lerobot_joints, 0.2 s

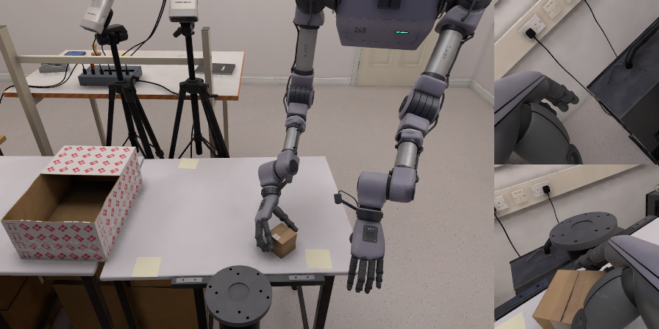R joints -5 2 75 39 -15 21, 488 -217 48, 44 62 -65, 82 -57 0, 96, tips 15 -12 123, 26 105 124, 5 106 125, -16 106 122, -40 102 103. L joints 32 -16 47 157 44 -164, 623 -10 121, 0 0 -100, -100 0 0, 96, tips 15 12 123, 26 -105 124, 5 -106 125, -16 -106 122, -40 -102 103. Torso joints 602. Base. Camera 1289 -135 880, -80 -19 -57, -23 97 0
{"right_j1.pos": -4.5, "right_j2.pos": 1.8, "right_j3.pos": 75.3, "right_j4.pos": 39.1, "right_j5.pos": -15.4, "right_j6.pos": 21.0, "right_grip.pos": 100, "right_thumb_x.pos": 15.0, "right_thumb_y.pos": -12.1, "right_thumb_z.pos": 123.1, "right_index_x.pos": 25.9, "right_index_y.pos": 105.5, "right_index_z.pos": 124.4, "right_middle_x.pos": 5.0, "right_middle_y.pos": 106.4, "right_middle_z.pos": 125.3, "right_ring_x.pos": -16.1, "right_ring_y.pos": 106.2, "right_ring_z.pos": 121.7, "right_little_x.pos": -39.7, "right_little_y.pos": 102.0, "right_little_z.pos": 103.2, "left_j1.pos": 31.5, "left_j2.pos": -16.0, "left_j3.pos": 47.4, "left_j4.pos": 156.8, "left_j5.pos": 44.1, "left_j6.pos": -164.5, "left_grip.pos": 100, "left_thumb_x.pos": 15.0, "left_thumb_y.pos": 12.0, "left_thumb_z.pos": 123.1, "left_index_x.pos": 25.9, "left_index_y.pos": -105.4, "left_index_z.pos": 124.4, "left_middle_x.pos": 5.0, "left_middle_y.pos": -106.2, "left_middle_z.pos": 125.3, "left_ring_x.pos": -16.1, "left_ring_y.pos": -106.3, "left_ring_z.pos": 121.7, "left_little_x.pos": -39.7, "left_little_y.pos": -102.0, "left_little_z.pos": 103.2, "t1.pos": 601.5, "forward.pos": 0.0, "left.pos": 0.0, "turn_left.pos": 0.0}

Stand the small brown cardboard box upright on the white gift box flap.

{"right_j1.pos": -4.4, "right_j2.pos": 1.7, "right_j3.pos": 75.1, "right_j4.pos": 38.9, "right_j5.pos": -15.4, "right_j6.pos": 21.1, "right_grip.pos": 100, "right_thumb_x.pos": 15.0, "right_thumb_y.pos": -10.5, "right_thumb_z.pos": 123.6, "right_index_x.pos": 25.9, "right_index_y.pos": 103.9, "right_index_z.pos": 124.9, "right_middle_x.pos": 5.0, "right_middle_y.pos": 104.8, "right_middle_z.pos": 125.3, "right_ring_x.pos": -16.1, "right_ring_y.pos": 104.7, "right_ring_z.pos": 121.7, "right_little_x.pos": -39.2, "right_little_y.pos": 101.0, "right_little_z.pos": 103.7, "left_j1.pos": 31.5, "left_j2.pos": -16.0, "left_j3.pos": 47.4, "left_j4.pos": 156.9, "left_j5.pos": 44.1, "left_j6.pos": -164.5, "left_grip.pos": 100, "left_thumb_x.pos": 15.0, "left_thumb_y.pos": 12.0, "left_thumb_z.pos": 123.1, "left_index_x.pos": 25.9, "left_index_y.pos": -105.4, "left_index_z.pos": 124.4, "left_middle_x.pos": 5.0, "left_middle_y.pos": -106.2, "left_middle_z.pos": 125.3, "left_ring_x.pos": -16.1, "left_ring_y.pos": -106.3, "left_ring_z.pos": 121.7, "left_little_x.pos": -39.7, "left_little_y.pos": -102.0, "left_little_z.pos": 103.2, "t1.pos": 601.5, "forward.pos": 0.0, "left.pos": 0.3, "turn_left.pos": 0.0}
